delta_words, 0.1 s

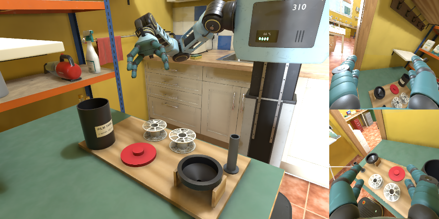R -58 141 634, 6 54 -84, -98 21 7, 97, tips 19 -57 132, 19 56 132, -19 56 132, -19 -56 132. L 308 -97 325, -94 7 -33, -33 -35 87, 112, tips 19 66 131, 19 -66 131, -19 -66 131, -19 66 131. Base. Camera 410, -2 42 91, 100 5 0

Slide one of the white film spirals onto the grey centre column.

R left 21 down 20 near 7 tipaway 9 cw 9 tipleft 1 open 3t500499500i500502499m500502499r500498499 L right 0 B500500500
